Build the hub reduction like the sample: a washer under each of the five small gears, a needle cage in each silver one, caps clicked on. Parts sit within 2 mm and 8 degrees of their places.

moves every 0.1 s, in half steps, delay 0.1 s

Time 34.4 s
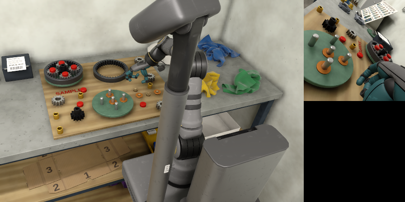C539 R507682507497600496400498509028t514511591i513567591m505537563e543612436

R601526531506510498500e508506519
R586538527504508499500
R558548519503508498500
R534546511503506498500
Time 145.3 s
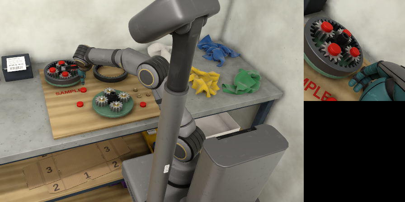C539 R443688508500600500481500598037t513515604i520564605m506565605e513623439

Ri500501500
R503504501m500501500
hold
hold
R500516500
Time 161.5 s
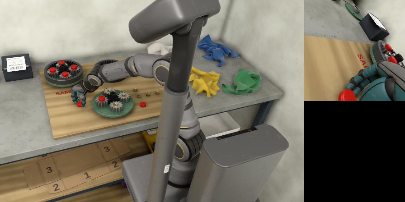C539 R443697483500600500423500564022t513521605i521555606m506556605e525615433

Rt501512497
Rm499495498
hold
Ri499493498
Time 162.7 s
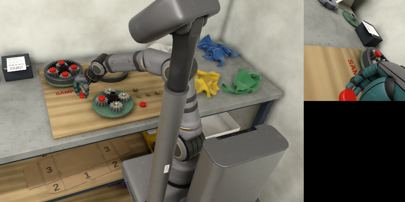C539 R450682481500600501420499560021t513522605i520555606m505556605e536610424

R623480475497486499500t501515496
R621494476498488501500i499491497
R614504479498490501500
R591508482499490498500
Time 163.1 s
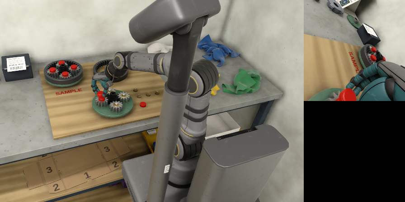C539 R468678477500600500416500554021t513522604i520555606m505556605e544608412

R569512487499492498500
R539510493
hold
R506502501
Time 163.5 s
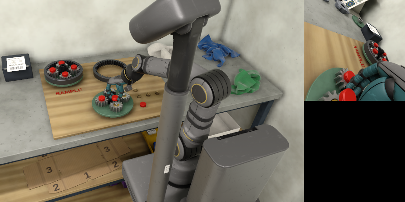C539 R482679474500600500413500549021t513522604i520555605m505556605e550609404

hold
hold
R503512501
R504522499
R504526499
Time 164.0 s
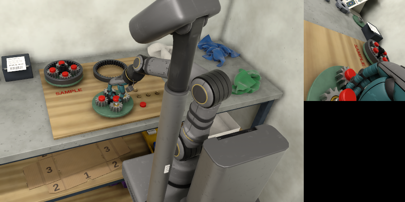C539 R482680474500600500413500549021t513522604i520555605m505556605e550609404

R503520501
R501516502
R500514500
R500510500
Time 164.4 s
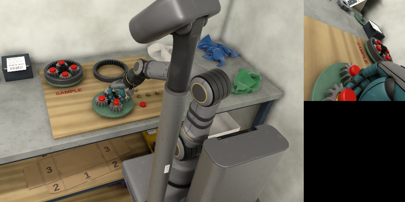C539 R483684474500600500413500549021t513522604i520555605m505556605e550609405

hold
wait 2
R501500502t501511497i499493498m500495498
Rt500504499i500498499m500498499
Rt500499500i500501500m500501500
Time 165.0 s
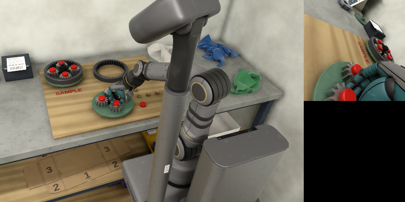C539 R483685474500600500413500549021t513522604i521555605m505556605e550609405

Rt500499500i500501500m500501500
Rt500498500i500502500m500502500
Rt500498500i500502500m500502500
Rt500497500i500503500m500503500
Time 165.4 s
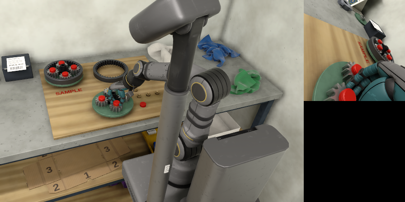C539 R483685474500600500413500549025t513520605i521557605m505558605e550609405

Rt500498500i500503500
Rt500499500i499502500
hold
R501498502
R499486503
R501476504t500503500i500497500m500497500
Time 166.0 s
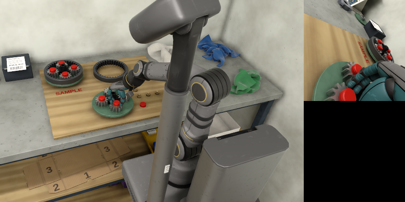C539 R483685474500600500413500549030t513518604i520560605m505561605e550609405

R501478504t500509500i500491500m500491500
Rt500504500i500497500m500498500
Rt501508499i500497499m500497499
Rt500503500i500496500m500496500
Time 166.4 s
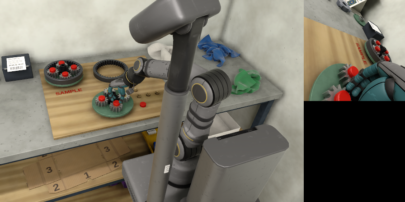C539 R483682474500600500413500549019t513523605i520555605m505556605e550609404

Rt500504500
Rt500503500m500495500
Rt500502499m500499499
Rt500508498i499496499m500496499
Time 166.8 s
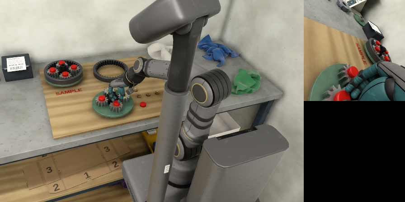C539 R483682474500600500413500549010t513528604i520551606m505551605e550609404

Rt500499500i500499500m500499500
Rt500504499i500497499m500497499
Rt501509497i499494498m500495498
Rt500498501i500499500m500501500
R501506502t500502500i500499500m500499500
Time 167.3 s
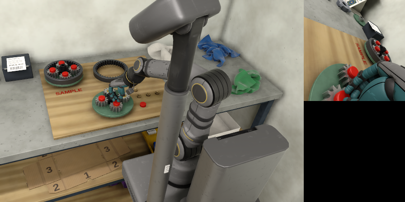C539 R483682474500600500413500549000t513535602i519546604m505547604e550609404

R501512502t499494502i501503501m500503501
R500516500m500501501
R500518500i501503501
R500522500
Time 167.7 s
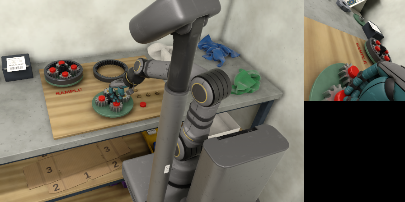C539 R483683474500600500413499550002t513532603i520546604m505548604e550609405

R501524502t499496502i501504502m500501501
R501524502t499495502i501505502
R501526502
R500528500t499494502i501506501m500501501
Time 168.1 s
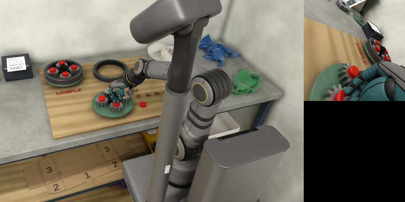C539 R483683474499600501413499550002t513533604i520546605m505548605e550609405

R500526500t499493502
R500520500t499492502i501507502m500502501
R500512500
R500504500t498491502i501506502m501502501
R500496500t498487503i501510502m501505502
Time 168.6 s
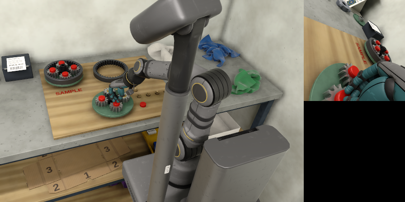C539 R482683474500600500413500550003t513533604i520548605m505549605e550609405

R500494500t498480502i501517501m501512501
Rt500483500i500514499m500517500
Rt501494499i499506499m500512499
Rt501501498i499500499m499504499
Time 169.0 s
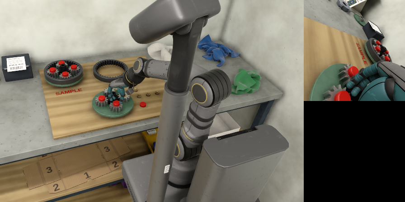C539 R482682474500600500413500549035t512514606i520563606m506561606e550609404

Rt501504499m499498500
R501502502i500498500
R499508503m500498500
R499516503
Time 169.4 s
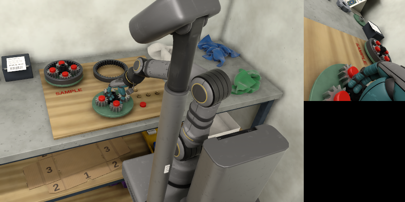C539 R482682474500600500413500549031t513517604i520562605m505562605e550609405

R499518503
R501516502
hold
R501504502
